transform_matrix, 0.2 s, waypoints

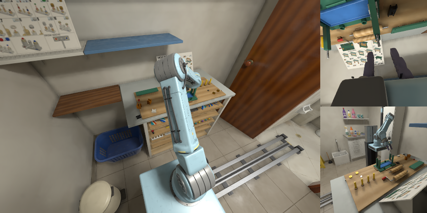R 620 -244 1039, 69 1 -72, -1 100 0, 35. Base. Camera 15 156 1543, 65 -25 -72, -35 -94 0
matrix: -0.723 -0.010 0.691 0.620 -0.007 1.000 0.008 -0.244 -0.691 0.000 -0.723 1.039; gripper: 0.035
base: 0.000 0.000 0.000

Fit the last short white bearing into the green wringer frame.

matrix: -0.720 -0.087 0.688 0.620 -0.062 0.996 0.061 -0.223 -0.691 0.001 -0.723 1.059
